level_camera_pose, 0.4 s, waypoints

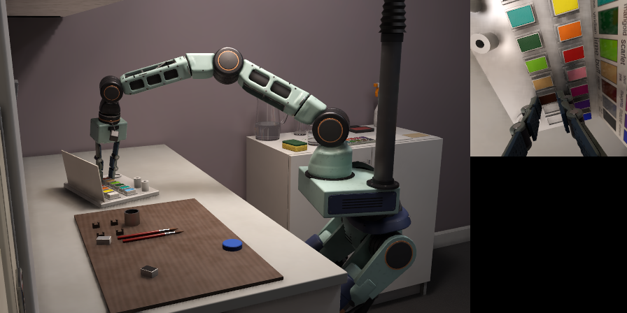R -412 434 1560, -17 97 19, -77 -1 -64, 29. Base. Camera 482, 0 24 97, 100 1 0
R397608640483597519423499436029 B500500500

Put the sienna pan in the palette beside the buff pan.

R397608640483597519423499436043
